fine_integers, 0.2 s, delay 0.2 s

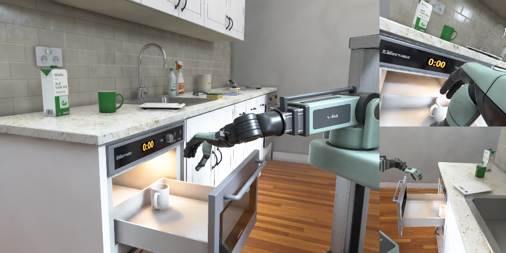R 588 -135 292, 37 -30 -88, 19 -90 39, 55, tips 15 12 124, 21 82 126, 4 81 125, -13 83 122. Camera 930 775 579, -34 -93 -17, -94 34 0
58762,-13471,29182,27081,3730,4794,5452,1477,1224,12411,2085,8205,12553,402,8146,12547,-1290,8254,12201

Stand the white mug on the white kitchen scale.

57901,-23064,23575,28593,2725,6635,6330,1472,826,12412,2087,8543,12553,400,8568,12548,-1292,8587,12202
